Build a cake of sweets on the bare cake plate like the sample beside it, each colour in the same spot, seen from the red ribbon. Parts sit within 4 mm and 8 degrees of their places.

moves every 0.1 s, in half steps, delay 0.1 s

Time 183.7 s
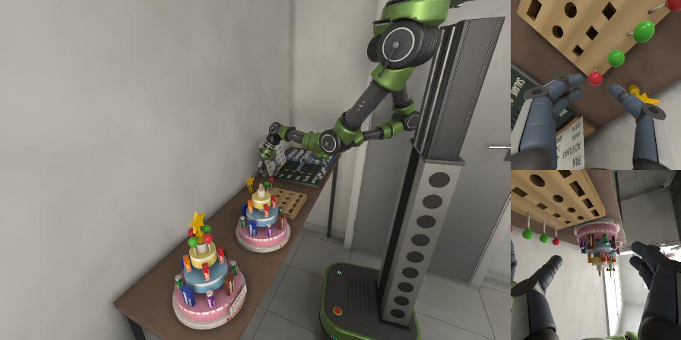C525 R559631510439557445567500426100t500441646i512558647m488558647e687582549 L513646538508600498402508483032t500525645i512475646m488475646e576580473

L503536498t500500501i500501501m500502501
L502528499t500496499i500503499m500504499
L501518497501500502500t500502501i500499500m500499500
Li500500501m500499500
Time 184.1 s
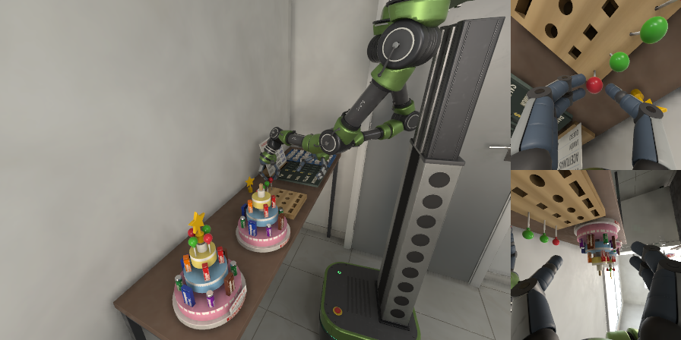C525 R559631510439557445567500426100t500441646i512558647m488558647e687582549 L513652538508600498402507483027t500522645i512478646m488478646e576579474

Li500499501
hold
hold
Lt500496500i500505500m500504500
hold
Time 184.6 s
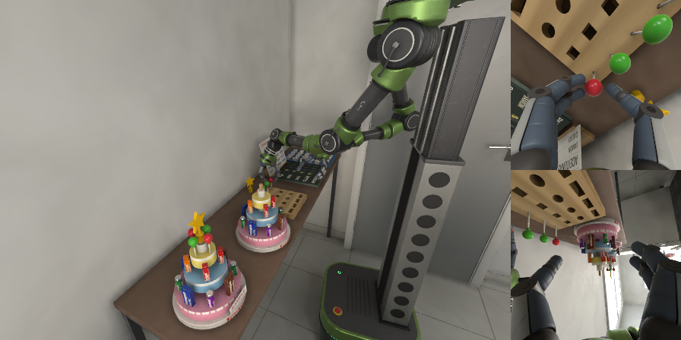C525 R559631510439557445567500426100t500441646i512558647m488558647e687582549 L513652538507600498402507483028t500523645i512478647m488478646e576579474

Lt500495500i500505500m500505500
Lt500496500i500506500m500505500
Lt500496500i500505500m500505500
Lt500495500i500506500m500505500
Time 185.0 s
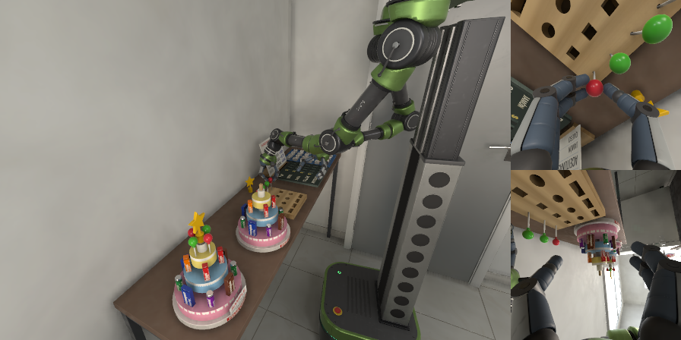C525 R559631510439557445567500426100t500441646i512558647m488558647e687582549 L513652538507600498402507483018t500518645i512484647m488483647e576579474

Lt500501500i500501499m500505500
Lt500497498i500504498m500502499
Lt500493497i500506497m500504498
Lt500490497i500506498m500504498
